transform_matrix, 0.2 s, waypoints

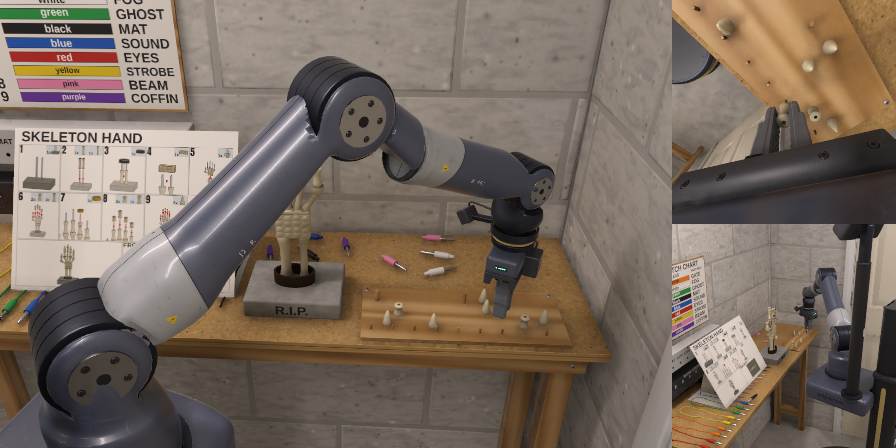R 501 -406 64, 0 0 -100, 98 -18 0, 14. Base. Camera -329 -404 674, 82 28 -50, 31 -95 -1
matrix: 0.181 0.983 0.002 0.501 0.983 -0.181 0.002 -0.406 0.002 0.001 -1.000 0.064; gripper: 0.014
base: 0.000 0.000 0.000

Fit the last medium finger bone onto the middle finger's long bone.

matrix: 0.181 0.983 0.001 0.501 0.983 -0.181 0.003 -0.380 0.003 0.000 -1.000 0.107; gripper: 0.000
